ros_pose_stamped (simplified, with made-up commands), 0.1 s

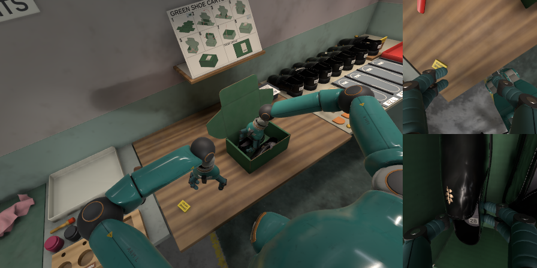R 583 -250 45, 26 27 -93, -95 -9 -29, 45, tips 0 -31 145, 12 32 147, -12 30 146. L 421 56 163, 10 0 -100, -65 -76 -6, 74, tips 0 46 146, 12 -45 146, -12 -45 146. Base. Camera 46 192 824, 67 -26 -70, -49 -86 -14
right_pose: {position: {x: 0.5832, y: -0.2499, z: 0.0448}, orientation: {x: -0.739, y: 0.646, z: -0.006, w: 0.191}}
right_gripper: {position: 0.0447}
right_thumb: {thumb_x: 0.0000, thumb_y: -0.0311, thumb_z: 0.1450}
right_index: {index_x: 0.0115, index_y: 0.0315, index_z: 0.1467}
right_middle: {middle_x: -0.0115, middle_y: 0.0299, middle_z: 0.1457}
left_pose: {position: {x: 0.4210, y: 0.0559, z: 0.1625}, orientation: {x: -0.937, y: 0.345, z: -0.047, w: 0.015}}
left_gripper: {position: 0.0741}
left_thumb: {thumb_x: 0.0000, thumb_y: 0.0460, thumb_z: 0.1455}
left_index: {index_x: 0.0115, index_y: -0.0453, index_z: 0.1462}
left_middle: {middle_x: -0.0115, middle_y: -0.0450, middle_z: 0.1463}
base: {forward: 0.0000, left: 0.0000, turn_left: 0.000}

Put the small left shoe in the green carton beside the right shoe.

right_pose: {position: {x: 0.5817, y: -0.2511, z: 0.0418}, orientation: {x: -0.739, y: 0.647, z: -0.006, w: 0.190}}
right_gripper: {position: 0.0295}
right_thumb: {thumb_x: 0.0000, thumb_y: -0.0090, thumb_z: 0.1385}
right_index: {index_x: 0.0115, index_y: 0.0111, index_z: 0.1406}
right_middle: {middle_x: -0.0115, middle_y: 0.0117, middle_z: 0.1405}
left_pose: {position: {x: 0.4209, y: 0.0557, z: 0.1622}, orientation: {x: -0.937, y: 0.345, z: -0.046, w: 0.016}}
left_gripper: {position: 0.0739}
left_thumb: {thumb_x: 0.0000, thumb_y: 0.0468, thumb_z: 0.1452}
left_index: {index_x: 0.0115, index_y: -0.0452, index_z: 0.1463}
left_middle: {middle_x: -0.0115, middle_y: -0.0452, middle_z: 0.1461}
base: {forward: 0.0002, left: 0.0001, turn_left: 0.000}
